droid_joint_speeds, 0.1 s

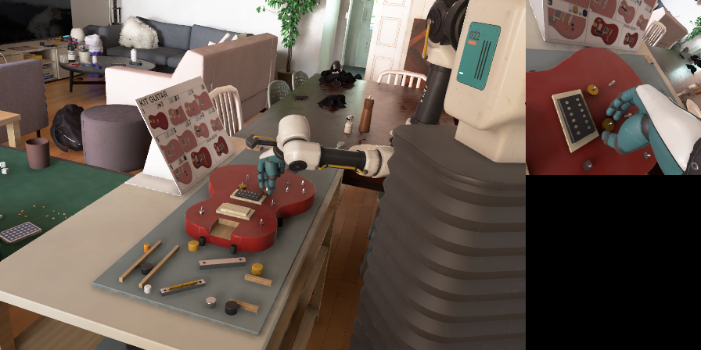R joints -5 8 102 -28 -91 80, 341 -376 72, -1 0 -100, 15 -99 0, 26, tips 15 27 124, 24 68 125, 7 68 125, -10 40 64, -22 40 57. Torso joints 444. Base. Camera 611 739 604, -20 -90 -40, -98 18 9

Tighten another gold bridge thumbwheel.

[-0.63, 0.69, 0.51, 1.14, 1.10, -1.48, 0.71, 0.000, 0.000, 0.000, 0.000, 0.000, 0.000, 0.000, 0.000, 0.000, 0.000, 0.000, 0.000, 0.000, 0.000, 0.000, 0.000, 0.000, 0.000, 0.00]
